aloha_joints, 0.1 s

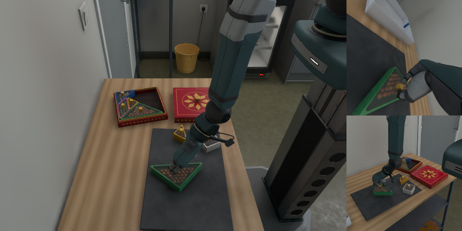R joints -24 70 105 -36 -27, 543 216 897, 22 -20 -96, 70 71 2, 11, tips 15 28 124, 15 65 126, 6 44 74. Torso joints 880. Base. Camera 604 692 1564, -6 -74 -67, -100 7 2
[-0.424, 1.214, 1.831, -0.624, -0.465, 0.11, 0.015, 0.028, 0.124, 0.015, 0.065, 0.126, 0.006, 0.044, 0.074, 0.880, 0.000, 0.000, 0.000]

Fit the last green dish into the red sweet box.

[-0.425, 1.219, 1.826, -0.622, -0.479, 0.04, 0.015, 0.033, 0.124, 0.016, 0.059, 0.125, 0.006, 0.044, 0.074, 0.880, 0.000, 0.000, 0.000]
